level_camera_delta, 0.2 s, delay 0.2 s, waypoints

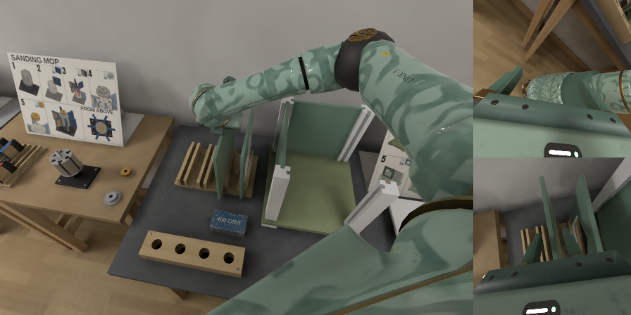R -34 482 517, 10 81 58, 99 0 -17, 40. L -345 728 -179, 23 62 75, 91 -40 5, 110. Base. Head -30 51. Camera 1514, 0 78 63, 100 0 0

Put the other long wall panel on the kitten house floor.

R500513500501501499500 L500500500 B500500500
